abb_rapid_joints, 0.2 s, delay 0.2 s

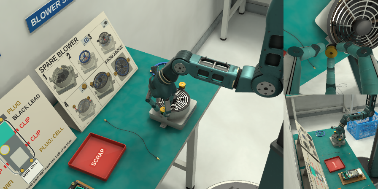R joints -32 -8 104 7 -57 168, 344 182 92, 0 0 -100, -74 -67 0, 29, tips 0 -23 152, 20 11 152, -20 11 152. Torso joints 837. Camera -400 712 1076, 61 -36 -70, -57 -82 -7
MoveAbsJ [-32.4,-8.2,104.4,7.5,-56.7,168.1], vmax, fine, tool0;
g_MoveTo 28.6;
Set_thumb [0.0,-22.5,152.3];
Set_index [19.5,11.3,152.3];
Set_middle [-19.7,11.4,152.3];
Set_torso [837.3];

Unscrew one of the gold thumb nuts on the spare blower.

g_MoveTo 8.2;
Set_thumb [0.0,-16.4,152.3];
Set_index [13.5,8.1,150.8];
Set_middle [-14.0,7.4,150.9];
